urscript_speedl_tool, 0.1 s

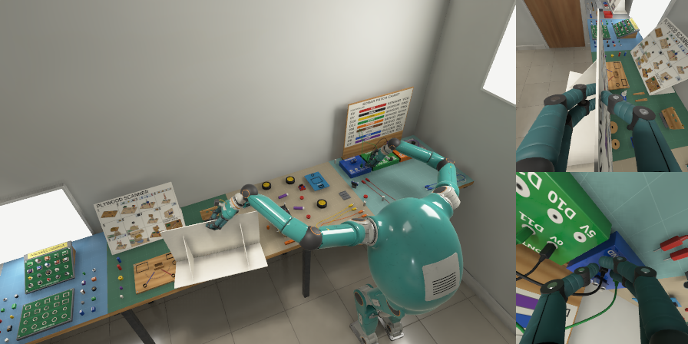R 600 1417 1645, -40 85 34, -33 22 -92, 7, tips 0 -13 144, 12 4 143, -12 18 147. L -298 1089 927, -78 62 -12, -17 -2 99, 0, tips 0 5 145, 12 -11 145, -12 -7 145. Base. Camera 2305, -6 66 75, 100 8 0

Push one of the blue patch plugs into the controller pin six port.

speedl(in_tool([0.022, 0.006, -0.123, -0.13, -0.08, 1.25]), a=5) # right
rq_move(220) # right
set_thumb([0.000, 0.000, 0.000]) # right
set_index([0.000, 0.000, 0.000]) # right
set_middle([0.000, -0.017, 0.001]) # right
speedl(in_tool([0.000, 0.000, 0.000, 0.00, 0.00, 0.00]), a=5) # left
rq_move(255) # left
set_thumb([0.000, 0.000, 0.000]) # left
set_index([0.000, 0.000, 0.000]) # left
set_middle([0.000, 0.000, 0.000]) # left
set_base([0.000, 0.000, 0.00])
